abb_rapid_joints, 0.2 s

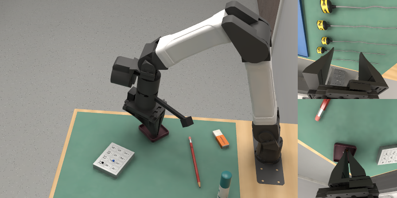R joints -8 15 111 48 92 16, 364 -337 818, 10 -4 -99, 42 91 0, 5. L joints -1 23 79 77 88 6, 396 293 912, 2 -4 -100, -11 99 -4, 75. Camera 315 614 1797, 5 -74 -67, -100 -9 1
T_ROB_R: MoveAbsJ [-8.4,14.9,110.7,48.3,91.6,16.3], vmax, fine, tool0;
T_ROB_R: g_MoveTo 5.0;
T_ROB_L: MoveAbsJ [-0.5,23.1,78.6,77.2,87.9,5.6], vmax, fine, tool0;
T_ROB_L: g_MoveTo 75.0;

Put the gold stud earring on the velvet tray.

T_ROB_R: MoveAbsJ [-8.4,14.6,111.0,48.1,91.6,16.3], vmax, fine, tool0;
T_ROB_R: g_MoveTo 10.0;
